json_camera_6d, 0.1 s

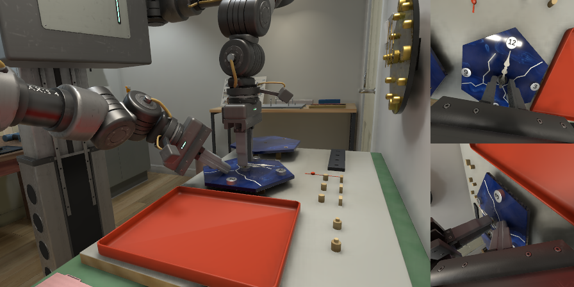R 18 51 577, 81 50 32, -54 84 4, 0. L 66 32 585, 5 97 22, -43 22 -88, 24. Base. Camera 234, -5 -97 -22
{"right": {"position": [0.018, 0.051, 0.577], "rotation": [0.249, 0.206, -0.946, -0.536, 0.843, 0.042], "gripper": 0.000}, "left": {"position": [0.066, 0.032, 0.585], "rotation": [0.902, 0.049, -0.429, -0.429, 0.221, -0.876], "gripper": 0.024}, "base": [0.000, 0.000, 0.000]}

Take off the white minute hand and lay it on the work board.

{"right": {"position": [0.020, 0.062, 0.579], "rotation": [0.253, 0.203, -0.946, -0.553, 0.833, 0.030], "gripper": 0.000}, "left": {"position": [0.068, 0.034, 0.585], "rotation": [0.902, 0.050, -0.429, -0.429, 0.221, -0.876], "gripper": 0.024}, "base": [0.000, 0.000, 0.000]}
